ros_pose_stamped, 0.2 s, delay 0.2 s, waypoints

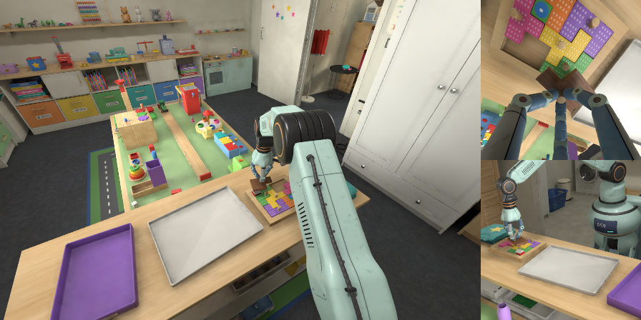R 556 -268 117, 0 0 -100, 2 100 0, 10, tips 0 -13 146, 12 6 146, -11 6 146. Base. Camera 44 164 750, 66 -42 -63, -54 -84 0
pose: {position: {x: 0.5558, y: -0.2683, z: 0.1167}, orientation: {x: 0.010, y: 1.000, z: 0.001, w: 0.000}}
gripper: {position: 0.0095}
thumb: {thumb_x: 0.0000, thumb_y: -0.0127, thumb_z: 0.1457}
index: {index_x: 0.0117, index_y: 0.0063, index_z: 0.1461}
middle: {middle_x: -0.0108, middle_y: 0.0060, middle_z: 0.1462}
base: {forward: 0.0000, left: 0.0000, turn_left: 0.000}

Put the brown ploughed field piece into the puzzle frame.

pose: {position: {x: 0.5447, y: -0.3588, z: 0.0975}, orientation: {x: -0.119, y: 0.993, z: -0.001, w: 0.001}}
gripper: {position: 0.0000}
thumb: {thumb_x: 0.0000, thumb_y: -0.0058, thumb_z: 0.1425}
index: {index_x: 0.0008, index_y: 0.0003, index_z: 0.1401}
middle: {middle_x: 0.0000, middle_y: 0.0001, middle_z: 0.1403}
base: {forward: -0.0007, left: 0.0003, turn_left: 0.000}
